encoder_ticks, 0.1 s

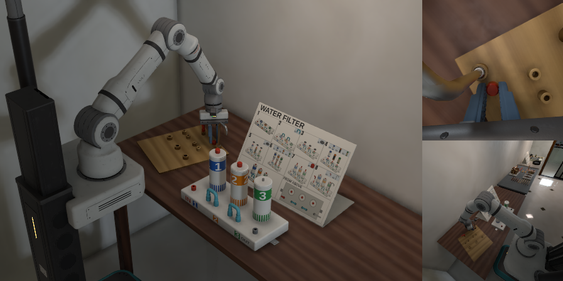R joints -8 54 93 -13 43 -34, 603 42 46, -14 -17 -98, -79 61 0, 16. Torso joints 538. Base. Camera -796 -1515 1375, 56 63 -54, 75 -67 0
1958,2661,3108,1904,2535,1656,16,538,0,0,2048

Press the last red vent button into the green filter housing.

1961,2602,3121,1914,2581,1640,0,538,0,0,2048
